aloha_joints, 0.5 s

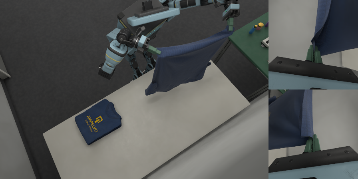R joints 138 52 -46 101 85 -84 -59, 447 -259 739, 88 41 -24, 23 8 97, 3. L joints 143 30 -70 59 -72 64 -95, 612 146 734, 67 -68 -31, -23 22 -95, 3. Torso joints 463. Base. Camera 804 -687 1623, -30 20 -93, 66 75 -5
[2.488, 0.529, -1.220, 1.031, -1.265, 1.118, -1.656, 0.02, 2.409, 0.912, -0.806, 1.754, 1.478, -1.473, -1.027, 0.02, 0.463, 0.000, 0.000, 0.000]

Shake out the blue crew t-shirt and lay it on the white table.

[2.574, 0.394, -1.197, 0.748, -1.243, 1.216, -1.769, 0.00, 2.513, 0.824, -0.832, 1.584, 1.474, -1.520, -1.092, 0.00, 0.464, 0.000, 0.000, 0.000]
